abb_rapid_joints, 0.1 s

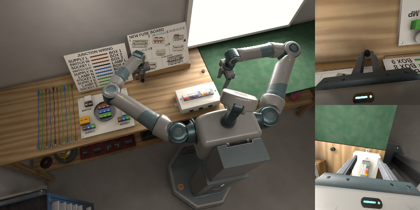R joints 103 40 -86 132 -75 93 -2, 432 -155 173, 0 -1 -100, -100 -7 0, 80. L joints 96 51 -102 91 -87 82 -134, 647 363 50, 0 0 -100, -11 99 0, 23. Torso joints 616. Base. Camera -301 381 1408, 46 -6 -88, -18 -98 -3
T_ROB_R: MoveAbsJ [102.8,40.3,-86.0,131.9,-74.8,92.8,-1.6], vmax, fine, tool0;
T_ROB_R: g_MoveTo 80.2;
T_ROB_L: MoveAbsJ [95.8,50.8,-102.1,91.3,-86.6,82.1,-133.5], vmax, fine, tool0;
T_ROB_L: g_MoveTo 23.3;
Set_torso [616.3];
Set_base [0.0,0.0,0.0];

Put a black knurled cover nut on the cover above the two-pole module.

T_ROB_R: MoveAbsJ [102.6,40.4,-86.1,132.0,-75.0,92.7,-1.5], vmax, fine, tool0;
T_ROB_L: MoveAbsJ [101.4,51.9,-101.8,101.9,-83.9,85.6,-104.3], vmax, fine, tool0;
T_ROB_L: g_MoveTo 0.0;
Set_torso [618.0];
